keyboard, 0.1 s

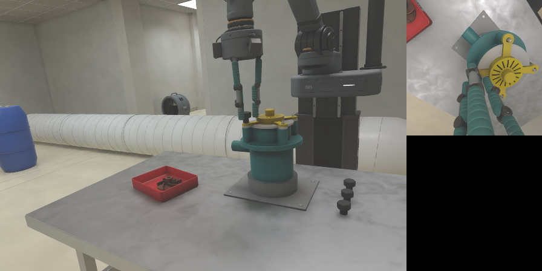R 101 116 691, 0 100 0, 59 0 80, 33. Camera 1104, -2 23 97, 100 9 0

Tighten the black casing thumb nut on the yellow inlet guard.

> s1 q12
